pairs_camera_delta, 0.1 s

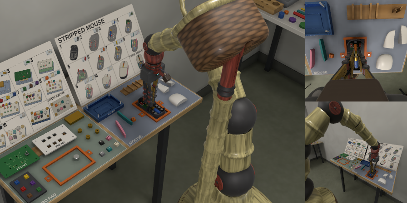R -8 -8 1922, -5 74 67, 70 -45 55, 14. Base. Camera 1327, 6 -74 -67

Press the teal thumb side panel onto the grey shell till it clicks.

position x=+0 y=+0 z=+0 grip=-1 | base forward=+0 left=+0 turn_left=+0.0
